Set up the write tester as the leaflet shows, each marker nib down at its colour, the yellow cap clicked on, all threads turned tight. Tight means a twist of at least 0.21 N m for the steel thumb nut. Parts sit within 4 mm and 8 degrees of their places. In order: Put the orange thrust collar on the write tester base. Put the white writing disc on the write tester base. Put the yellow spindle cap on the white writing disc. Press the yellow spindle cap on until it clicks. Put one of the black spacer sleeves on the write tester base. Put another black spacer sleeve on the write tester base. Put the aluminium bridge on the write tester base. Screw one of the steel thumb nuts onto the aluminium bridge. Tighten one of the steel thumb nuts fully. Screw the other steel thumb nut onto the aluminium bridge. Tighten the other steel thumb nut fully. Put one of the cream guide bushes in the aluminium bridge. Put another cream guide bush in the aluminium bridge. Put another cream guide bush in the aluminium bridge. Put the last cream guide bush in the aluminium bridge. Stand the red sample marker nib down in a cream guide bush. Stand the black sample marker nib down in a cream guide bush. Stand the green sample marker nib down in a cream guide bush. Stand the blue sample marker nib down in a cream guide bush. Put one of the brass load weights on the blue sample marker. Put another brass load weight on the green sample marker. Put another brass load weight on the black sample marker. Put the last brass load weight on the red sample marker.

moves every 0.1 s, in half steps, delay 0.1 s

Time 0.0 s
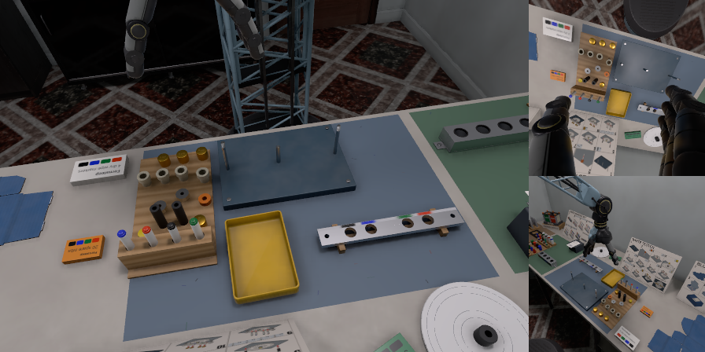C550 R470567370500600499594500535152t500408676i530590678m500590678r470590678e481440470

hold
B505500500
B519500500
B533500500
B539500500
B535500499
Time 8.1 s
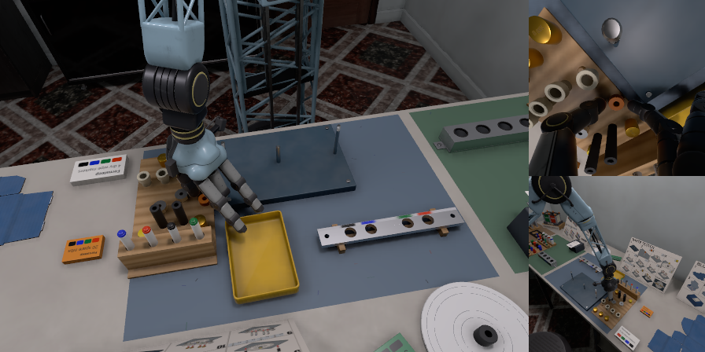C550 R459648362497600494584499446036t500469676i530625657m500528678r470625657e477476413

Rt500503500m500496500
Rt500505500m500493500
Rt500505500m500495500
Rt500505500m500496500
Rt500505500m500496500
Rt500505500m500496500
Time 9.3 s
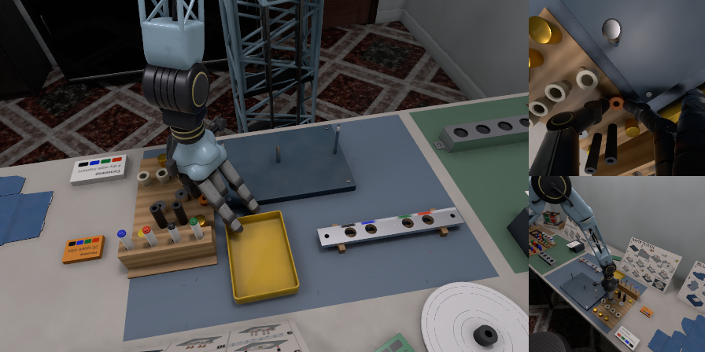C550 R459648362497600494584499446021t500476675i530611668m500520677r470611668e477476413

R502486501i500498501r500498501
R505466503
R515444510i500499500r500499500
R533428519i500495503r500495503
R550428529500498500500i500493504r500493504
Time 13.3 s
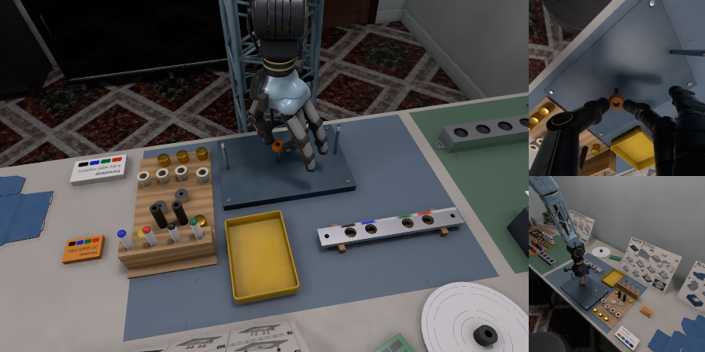C550 R501636388497600494586500449021t500476675i530595676m500520677r470595676e507457425

R500544500
R500536500
R500526500
R500512500
R501504502
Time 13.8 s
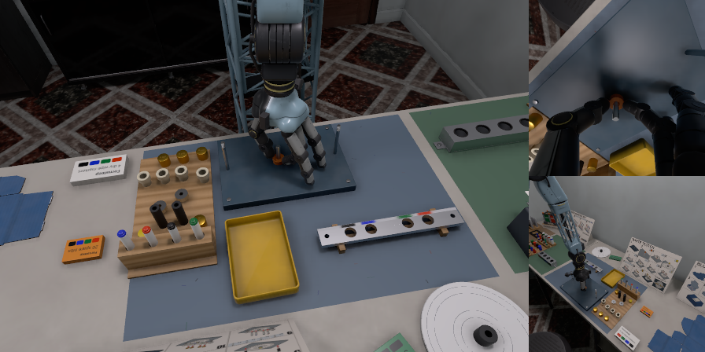C550 R501645387497600494586500449021t500476675i530595676m500520677r470595676e507464418

hold
hold
Rt500508498m500488496
R500500500500498500500t500503499m500496499
Rt500499500m500501500
hold
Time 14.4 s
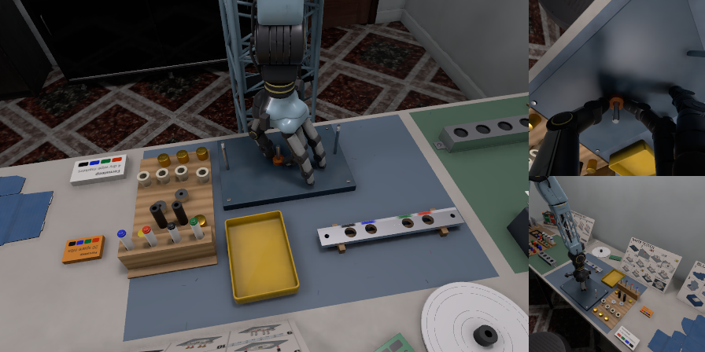C550 R501645388497600494586500449023t500475676i530595676m500522678r470595676e507464418

R500502500500502500500t500499500
R500498500t500499500m500501500
R502476499t500497500m500503500
R503450497500498500500t500492500i500510495m500508500r500510495
R509424489500494500500i500517491m500508500r500517491
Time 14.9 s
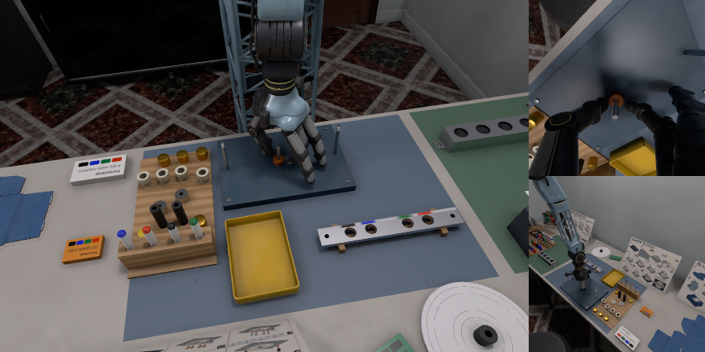C550 R501640387497600494586500449031t500472676i530597676m500525678r470597676e507460422

R518408476500490500500i500520487r500520487
R530406462500484500500i500518487r500518487e520446567
R540410451502478499500i500513490r500513490e523458556
R547418440502474501500i500508493r500508493e519470542
R550426435502472501500i500504497r500504497e513480530
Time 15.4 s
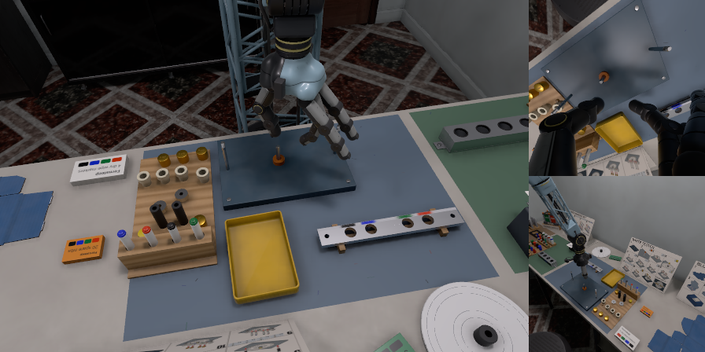C550 R510616377498600494593500464041t500466676i530622659m500531678r470622659e511447438

R553432432502470499500i500502498r500502498e509490516
R556438429502470499500
R558444427502468499500
R561450424502466499500i500504496r500504496
R560454422502466499500i500505496r500505496
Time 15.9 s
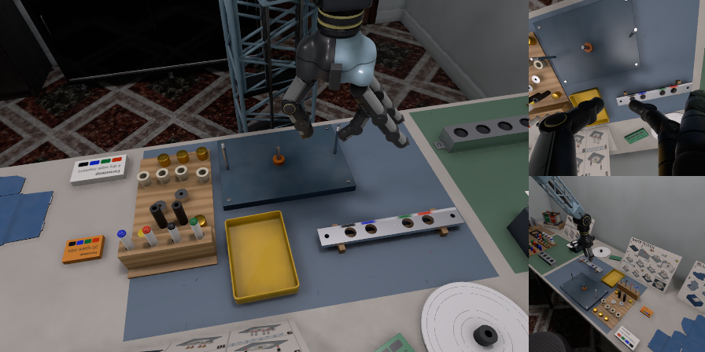C550 R525599358499600495600501494041t500466676i530620661m500531678r470620661e514446439

R562460419502466499500
R563464419502464499500
R565470418502464499500i500501499r500501499
R567476416500464500500
R569482415499464498500
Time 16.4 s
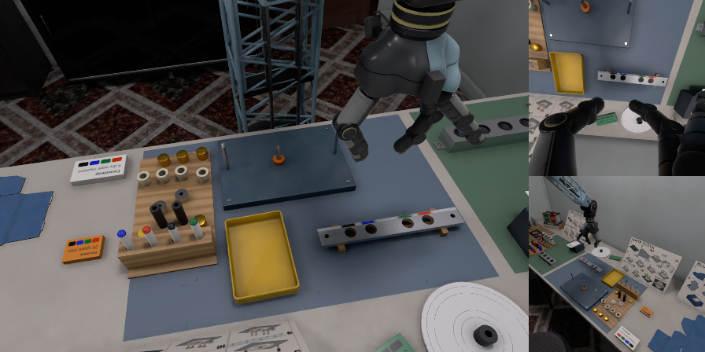C550 R543589336500600497596501528041t500466676i530625657m500531678r470625657e516454428

R569490415501462498500
R564496414502462499500
R566506414502464499500
R569516415499464498500
R567530417499464498500
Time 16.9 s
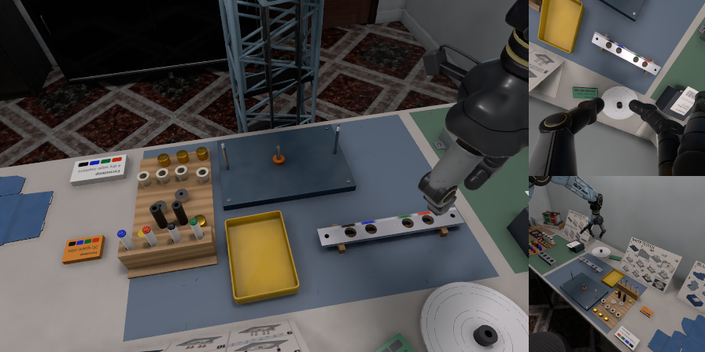C550 R562589313501600500580499560041t500466676i530625657m500531678r470625657e522473410

R562540421499464498500
R558554429499468498500
R552566437499472498500e547604447
R544580445500476500500e549608454
R540590453500480500500e541610463
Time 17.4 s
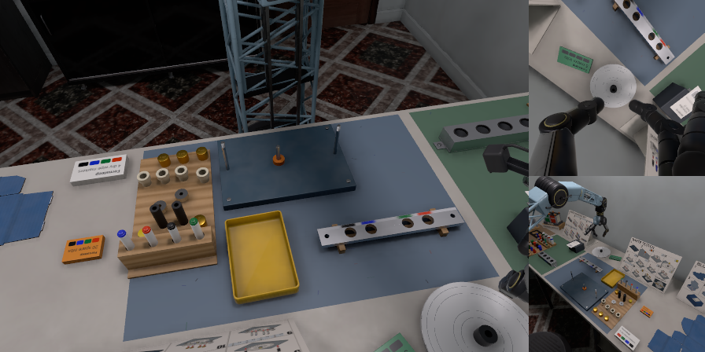C550 R578604295502600503560496580041t500466676i530625657m500531678r470625657e533502394

R529598464498484499500
R517602474498488499500
R510594485
R506582492498498501500
R501558498
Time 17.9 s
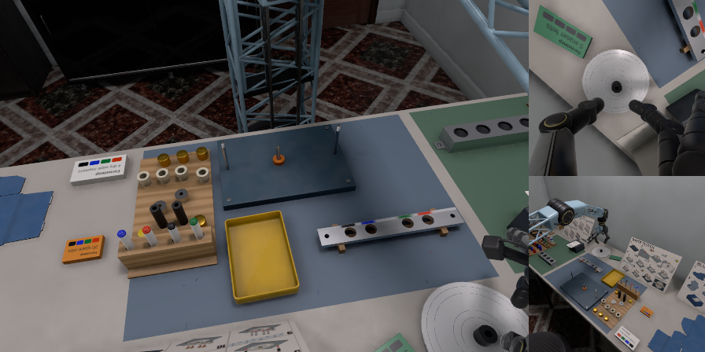C550 R583629289502600504552496585041t500466676i530625657m500531678r470625657e539526388

R500538500
R500518500
hold
hold
hold
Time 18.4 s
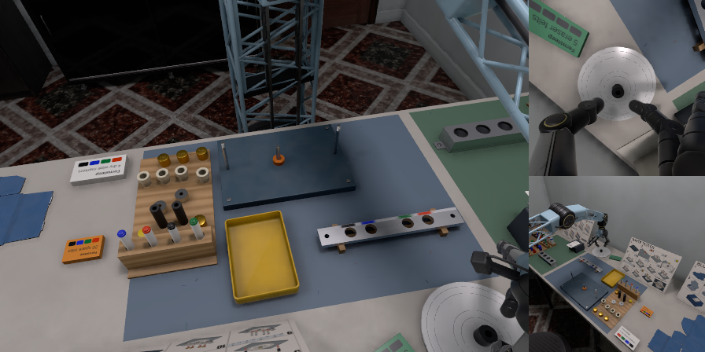C550 R583634288502600503552497586041t500466676i530625657m500531678r470625657e539529388

hold
R499520504
R500540508
R500552506499498498500
R499548504
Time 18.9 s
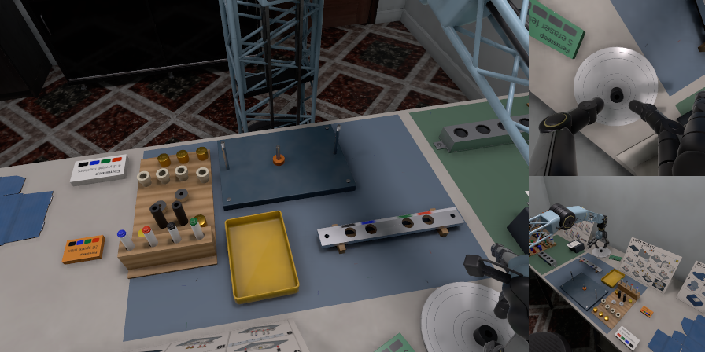C550 R583641289502600503551496586041t500466676i530625657m500531678r470625657e539532387

R497538505
R499526502
R500512500
hold
hold
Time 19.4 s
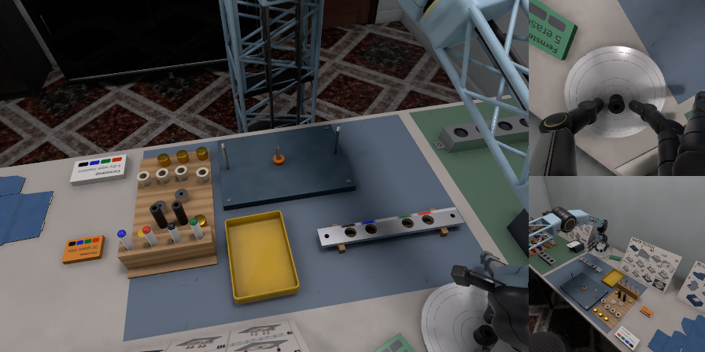C550 R583647290502600503551497586041t500466676i530625657m500531678r470625657e539535387

Rt500501500m500499500
Rt500505500m500495500
Rt500508500m500492500
Rt500511500m500490500
Rt500502500m500497500
Rt500507498i500497503m500489497r500497503
Rt500512495i500493506m500481492r500493506
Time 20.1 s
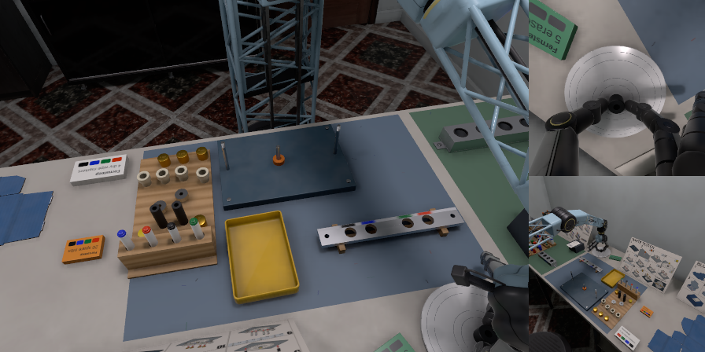C550 R583647290502600503551497586026t500474676i530625657m500523678r470625657e539535387

R500498500t500517494i500493506m500476490r500493506
R500478500i500492506r500492506
R500450500i500492506m500477491r500492506
R500418500i500492506r500492506
R500398500i500492505r500492505
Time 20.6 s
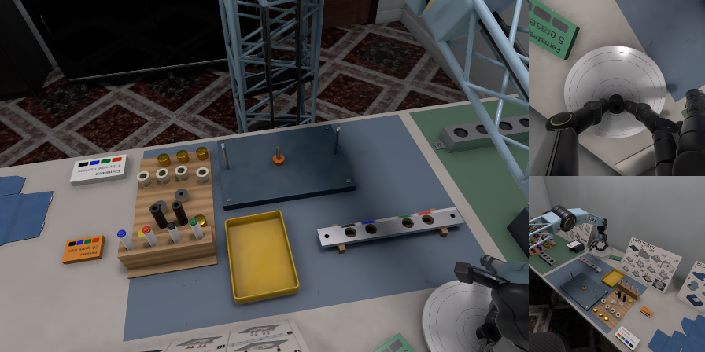C550 R583641290503600503551497586021t500476675i530613666m500520677r470613666e538528388

R500388500i500492505m500476490r500492505
R500388500
R500388500i500493504r500493504
R500390500
R500390500
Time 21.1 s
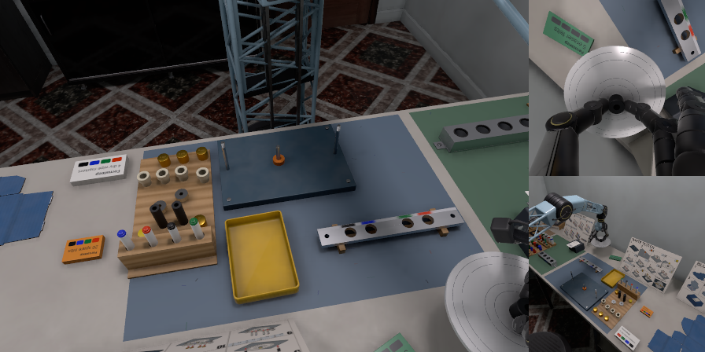C550 R583612290503600502551497586021t500476675i530602673m500520677r470602673e537512392

R502390499i500497501r500497501
R502392499
R501398502i500497501r500497501
R493410506i500496501r500496501
R486428515
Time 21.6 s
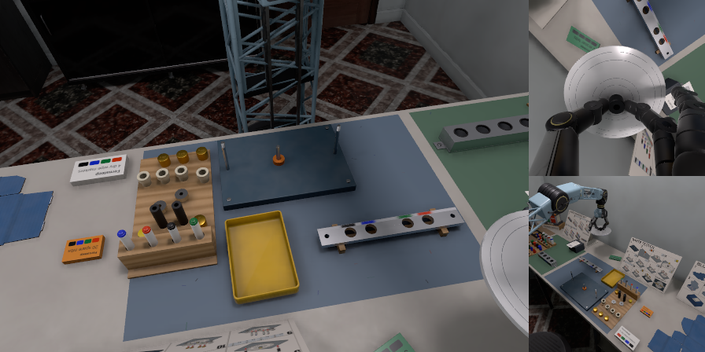C550 R583583290503600502551497586021t500476675i530597675m500520677r470597675e537502395

R470448534
R457462552e446412535
R448472565e431410541
R442482571e433410549
R439490576
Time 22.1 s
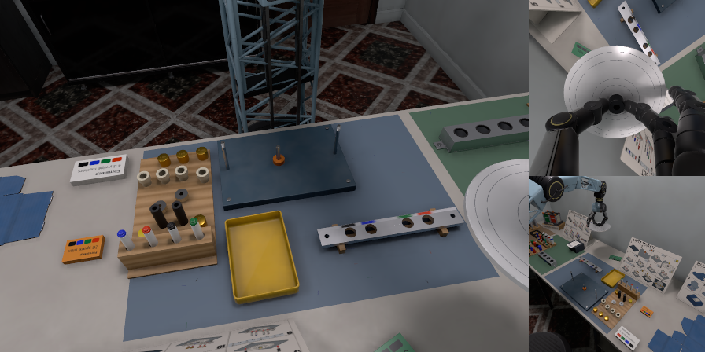C550 R572573302502600502551497586021t500476675i530594676m500520677r470594676e522479406

R437494581
R433500584
R431506585
R431510585
R433514583
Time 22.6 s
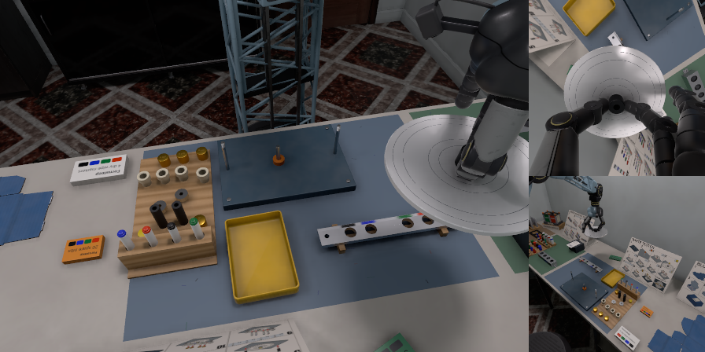C550 R554574324502600502551497586021t500476675i530594676m500520677r470594676e509459423

R433516583
R435520582
R435524582
R436528579
R436530579
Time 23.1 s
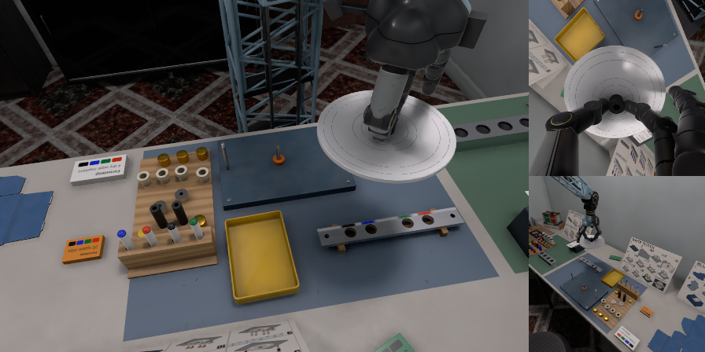C550 R536580346502600502551497586021t500476675i530594676m500520677r470594676e500448438

R438534579502500499500
R438538579
R439544576
R441548574
R444556571
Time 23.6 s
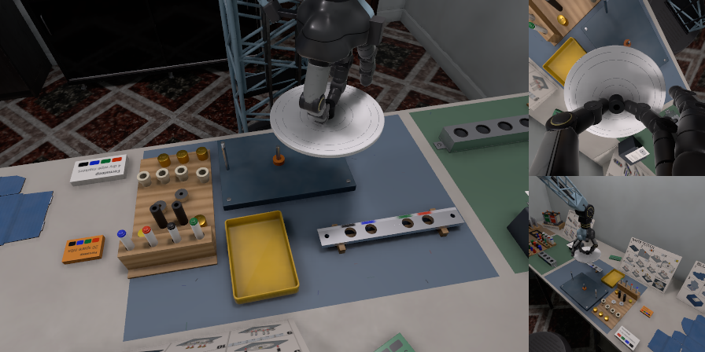C550 R518591367503600502551497586021t500476675i530594676m500520677r470594676e494443447

R445562566
R450568563
R456576557
R464584546
R472584533
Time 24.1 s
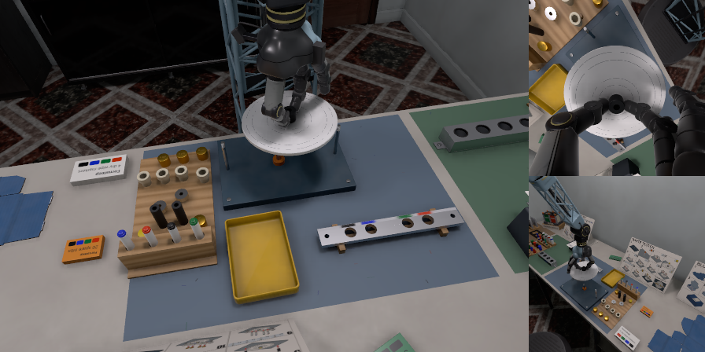C550 R504611384503600503551496586021t500476675i530594676m500520677r470594676e487446443

R483576522
R493562512
R497542505
R501522502
R500506500
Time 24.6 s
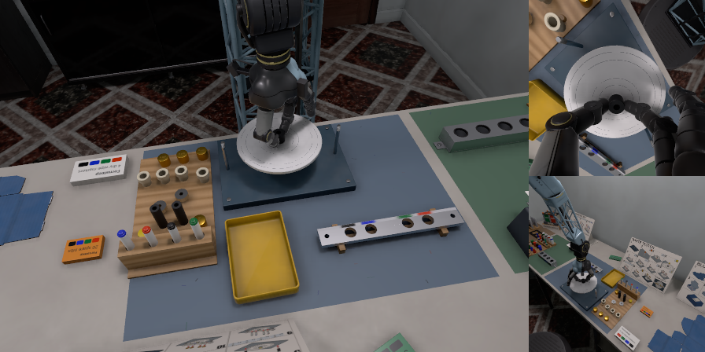C550 R501628388503600503551496586021t500476675i530594676m500520677r470594676e486454432

R500500500
hold
hold
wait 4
R498500501
R496502501502500499500
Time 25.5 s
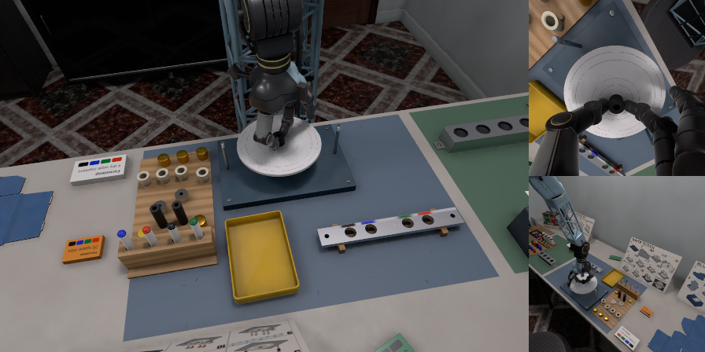C550 R501629388503600503551496586021t500476675i530594676m500520677r470594676e486455432

R498502501
R500502500
R500502500
R500502500
R500502500
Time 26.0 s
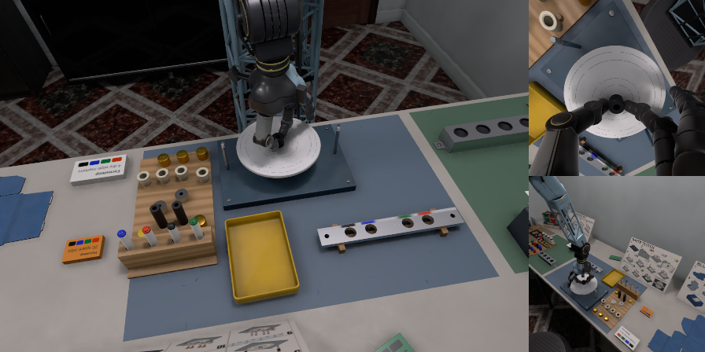C550 R501630388503600504551495586021t500476675i530594676m500520677r470594676e486456431

R500502500
R500502500
hold
hold
R500498500
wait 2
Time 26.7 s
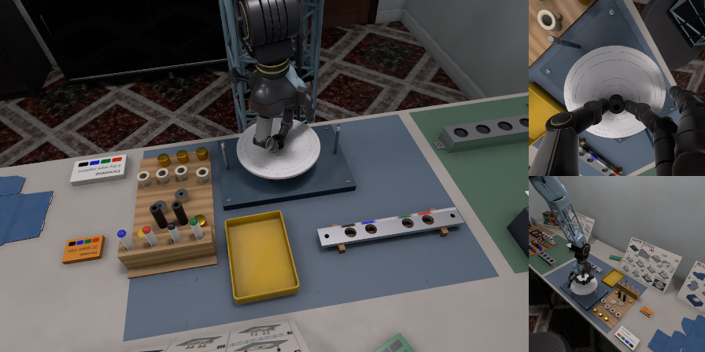C550 R501631388503600504551495586021t500476675i530594676m500520677r470594676e486456430

R500512500
R500526500
R500534500
R501532502
R501526502
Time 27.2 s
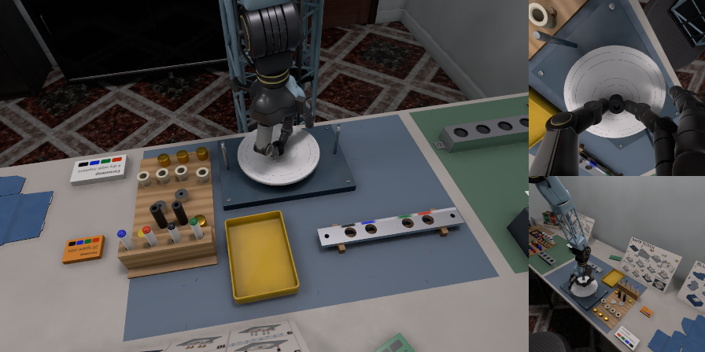C550 R501638388503600504551495586021t500476675i530594676m500520677r470594676e486461424

R501518502
R500508500
hold
hold
R500502500t500508498m500488496
Rt500499500m500499500
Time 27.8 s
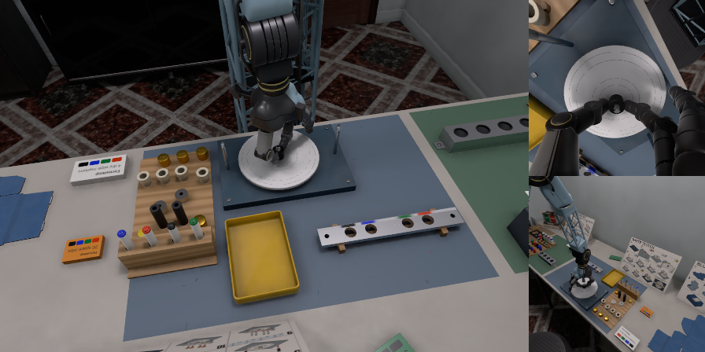C550 R501640388503600503551496586023t500475675i530594676m500522678r470594676e487462422

Rm500501500
Rt500499500
Rt500499500
R501498502t500498500i500502499m500501500r500502499
R500478500t500495500m500504500
R498452499500506500500t500495500m500505500e504466536
R485428492500526500500i500506497r500506497e501452554
R472422483500546500500i500517491r500517491e494454558
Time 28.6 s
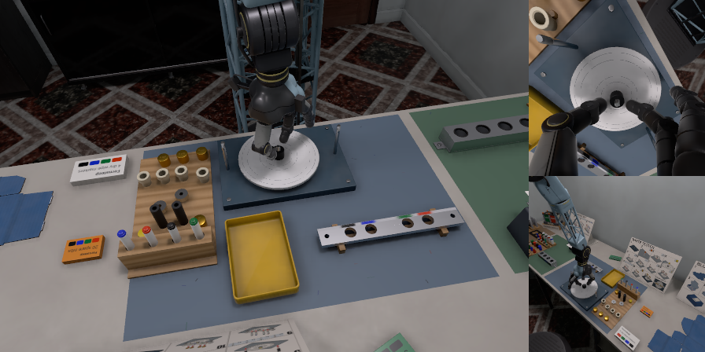C550 R499631387503600503558496581034t500470675i530597675m500527678r470597675e487456430

R462438476502560499500i500518490m500502500r500518490
R459456475502568499500t500500501i500515491r500515491
R459470473500570500500t500500501i500512491r500512491
R459476473500568500500i500510492r500510492
R457480475502568499500
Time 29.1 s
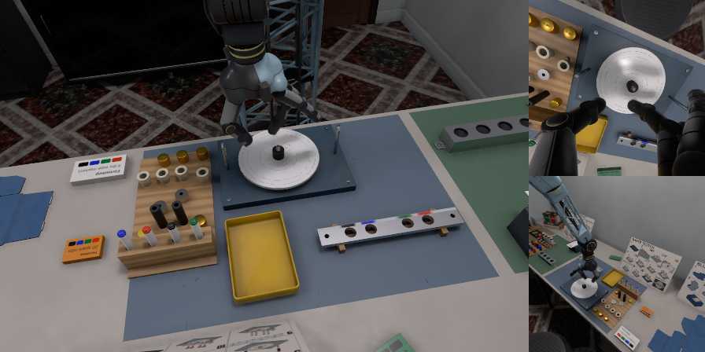C550 R489619380505600501594495533036t500469676i530621660m500529678r470621660e487450437

R457484475500568500500i500504497r500504497
R459488475500568500500
R459490475500568500500
R459494475500568500500
R459494475500568500500
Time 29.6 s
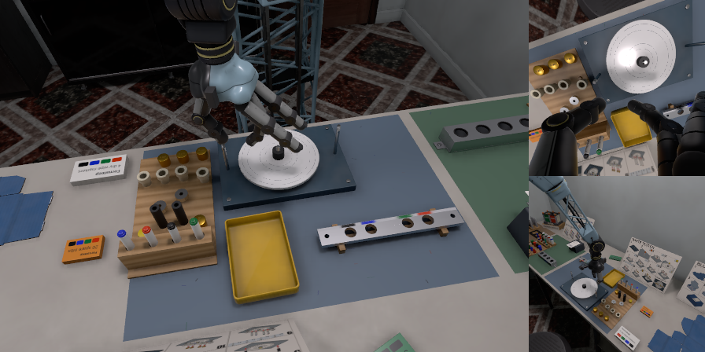C550 R478615373505600498595494468036t500469676i530625657m500529678r470625657e488450436

R459496475500568500500
R459496475502566499500
R459498475502566499500
R459500475501568502500e522514477
R460502476501568502500e524516474
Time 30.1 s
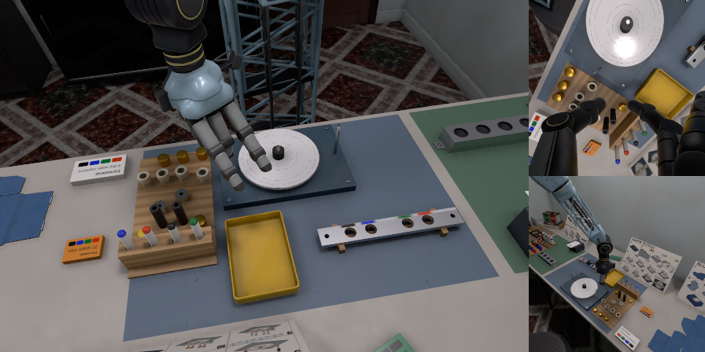C550 R466615365504600496556494417036t500469676i530625657m500529678r470625657e492454431

R461504474500568500500e519518473
R459506475500568500500
R459506475502568499500
R459506475502568499500
R459510475501566502500
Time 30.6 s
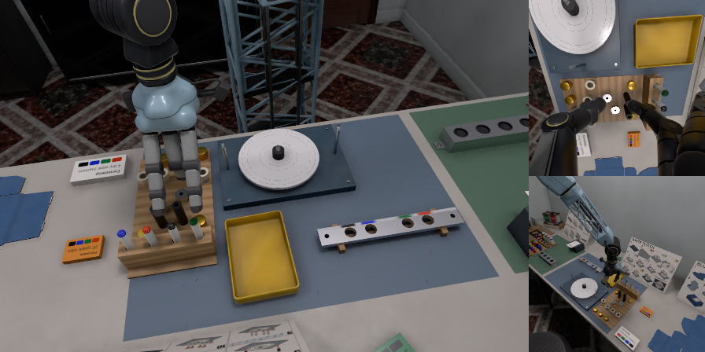C550 R456616358503600496493496400036t500469676i530625657m500529678r470625657e496460423

R459512475501566502500
R461512474500568500500
R459514475502568499500
R459516475502568499500
R459520475500568500500
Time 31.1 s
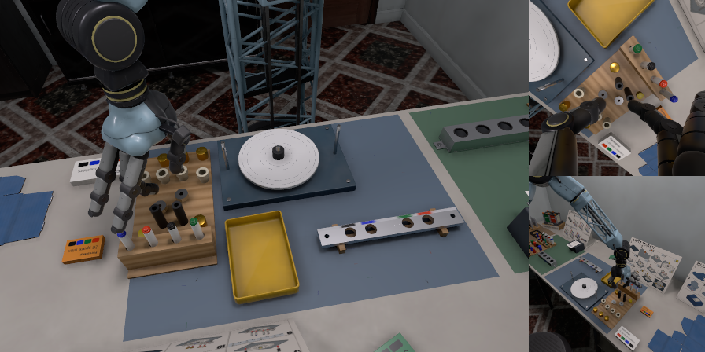C550 R444620351501600497434498425036t500469676i530625657m500529678r470625657e500470413

R459524475501566502500
R459528475502566501500e514558454
R461532474502568499500e510562455
R461542474502568499500
R460550476500566500500
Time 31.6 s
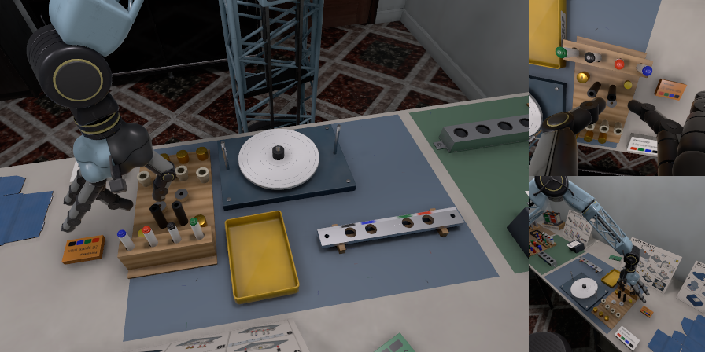C550 R433628344500600499402500480036t500469676i530625657m500529678r470625657e502486401

R467560479501552502500
R477564486501536502500
R489552493500520500500
R496532499
R500512500
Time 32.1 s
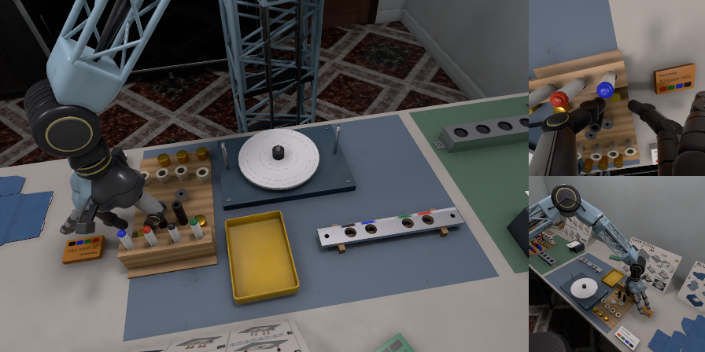C550 R428642340500600501401500510036t500469676i530625657m500529678r470625657e499500394

R501504502498500501500
hold
hold
hold
hold
R502500501
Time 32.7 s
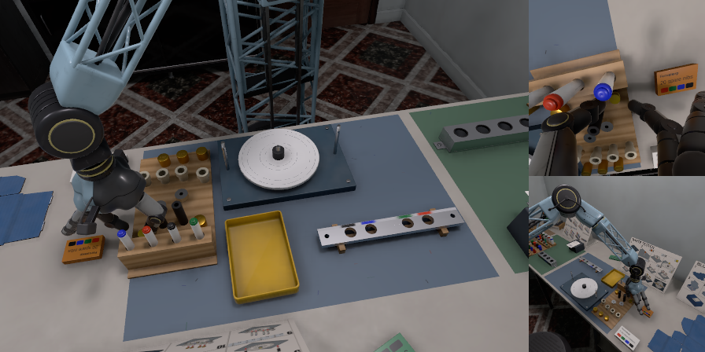C550 R428643340500600500401500511036t500469676i530625657m500529678r470625657e499500394

R502502501
R502504501
R502508501
R501510502
R501510502
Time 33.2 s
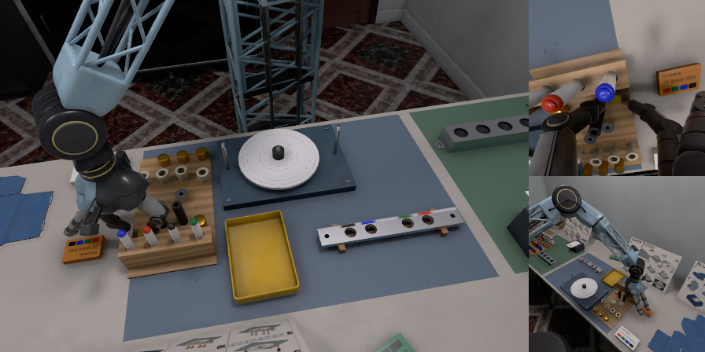C550 R429644341500600500401500510036t500469676i530625657m500529678r470625657e499501394

R500510500
R500510500
R500510500
R500510500498500501500
R500510500
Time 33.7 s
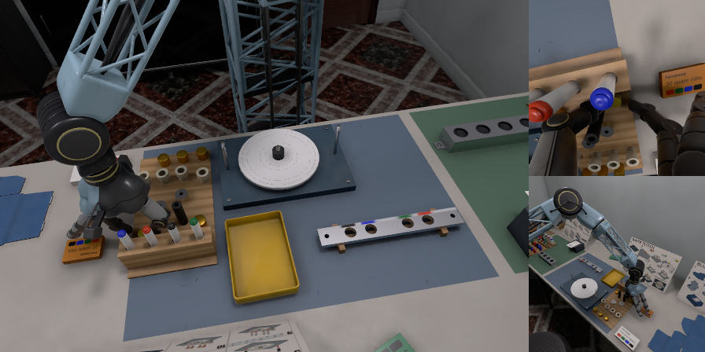C550 R428647341500600500401500510036t500469676i530625657m500529678r470625657e498502393

R502510499
R502510499
R500510500
R500500500t500499500
hold
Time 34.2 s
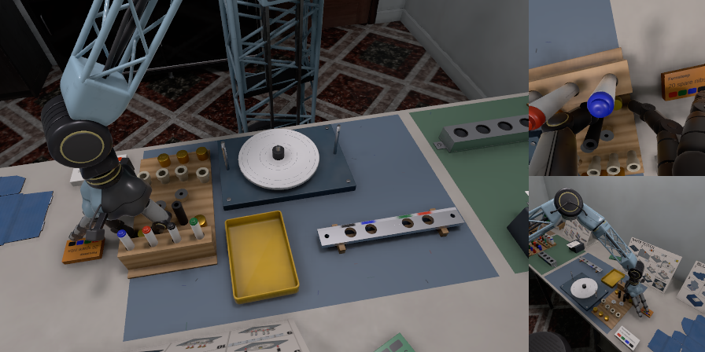C550 R429649340500600499401500510036t500469676i530625657m500529678r470625657e497503393

hold
hold
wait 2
Rt500502500m500498500
Rt500506500m500495500
Rt500509500m500492500
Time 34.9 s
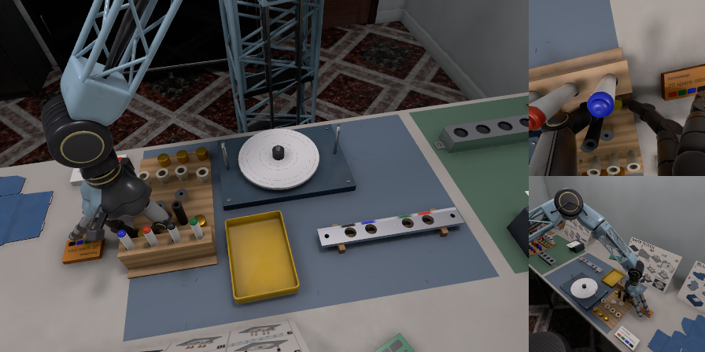C550 R429649340500600499401500510033t500470676i530625657m500527678r470625657e497503393

Rt500510500m500490500
Rt500502499m500496499
Rt500506498i500497503m500491497r500497503
Rt500509497i500493506m500486495r500493506
Rt500511497i500491508m500486495r500491508
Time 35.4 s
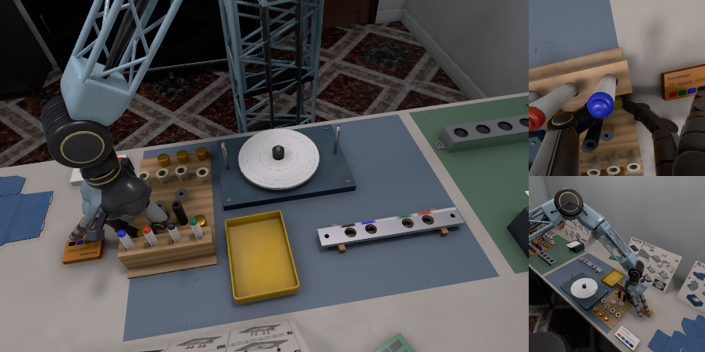C550 R428649340500600499401500510017t500478675i530622660m500518677r470622660e497503393

Ri500492506r500492506
Rt500509497i500492506r500492506
R500492500i500494504r500494504
R500470500i500498501r500498501
R502444501
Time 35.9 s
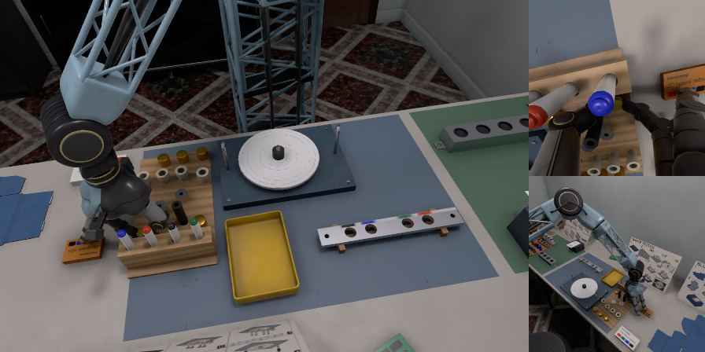C550 R428646340500600499401500510016t500479675i530605672m500518677r470605672e498501394

R508416506
R519402513502502499500
R537402525502504499500
R559418537502506499500i500505497r500505497
R574436547501508502500e571432542
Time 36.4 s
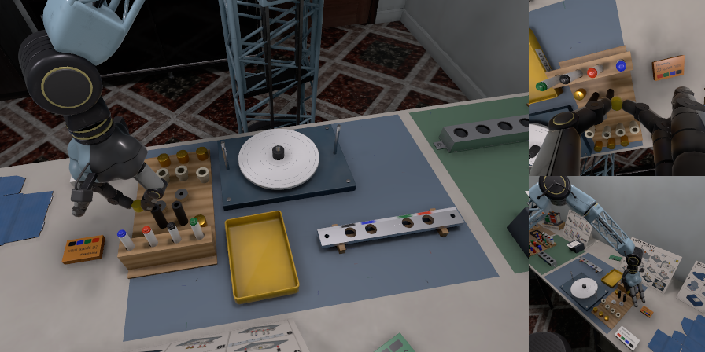C550 R436623346500600499401500513016t500479675i530604673m500518677r470604673e507482403

R584456552500508500500e573440543
R592472556502508499500e567446545
R593484560502510499500e563452544
R595494560502510499500
R595504559502510499500
